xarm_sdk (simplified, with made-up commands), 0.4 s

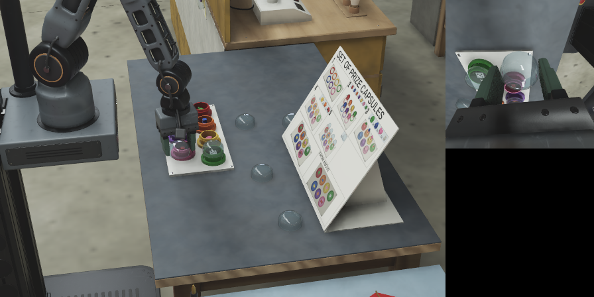R 331 -124 92, 0 -1 -100, -98 -19 0, 54. Base. Camera 245 -1666 1084, 11 83 -55, 99 -14 -2
arm.set_servo_cartesian([331.0, -123.7, 91.8, 180.0, -0.7, -79.1])
arm.set_gripper_position(487)
base.move(0.0, 0.0, 0.0)

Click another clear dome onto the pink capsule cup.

arm.set_servo_cartesian([344.7, -33.2, 85.8, 180.2, -0.3, -79.1])
arm.set_gripper_position(468)
base.move(0.1, 0.0, 0.0)
